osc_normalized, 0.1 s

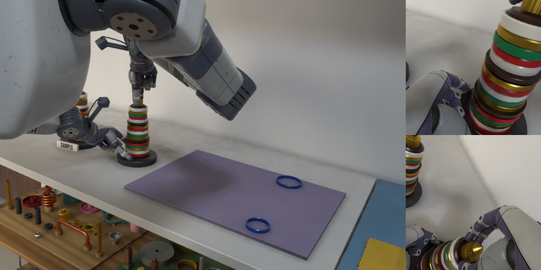R 636 -46 191, 0 -1 -100, 97 24 0, 28, tips 16 25 124, 24 68 125, 6 69 125, -10 43 56, -22 42 51. L 628 -20 27, 21 -68 -70, -96 -27 -2, 53, tips 22 -1 125, 19 -94 126, 6 -44 73, -10 -40 65, -21 -40 59. Base. Camera -427 -375 468, 94 11 -32, 14 -99 7

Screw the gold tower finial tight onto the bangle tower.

[0.000, 0.000, 0.000, -0.003, -0.002, 0.293, 0.37, 0.000, 0.000, 0.000, 0.000, 0.006, 0.000, 0.000, 0.000, 0.000, 0.000, -0.001, 0.011, 0.000, -0.004, 0.007, 0.000, 0.000, 0.000, 0.000, 0.000, 0.000, -0.09, 0.000, 0.000, 0.000, 0.000, 0.000, 0.000, 0.000, 0.000, 0.000, 0.000, 0.000, 0.000, 0.000, 0.000, 0.000, 0.000, 0.000, 0.000]
